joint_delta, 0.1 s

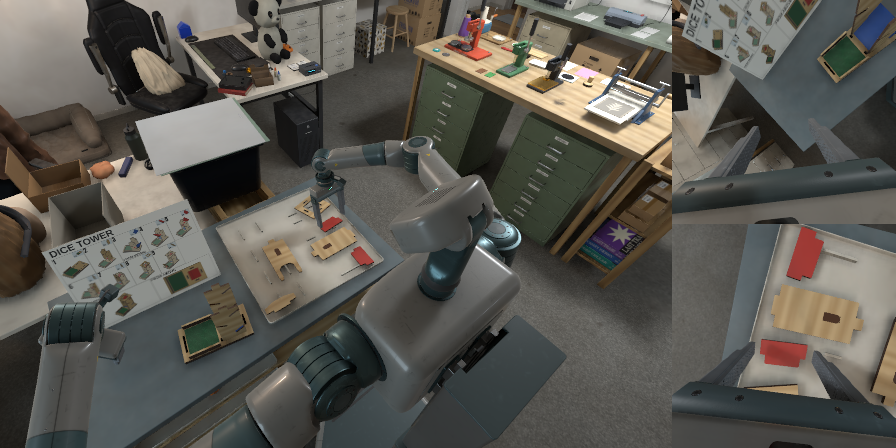R joints 82 30 -101 72 -84 83 -141, 663 -225 53, -20 -1 -98, -5 100 0, 106. L joints -15 81 36 124 -108 98 -16, 467 591 301, 37 22 -90, -58 -70 -41, 90. Torso joints 803. Base. Camera -95 356 1087, 52 -42 -75, -61 -79 2

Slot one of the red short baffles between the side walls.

R499499498500494497493500 B500500500
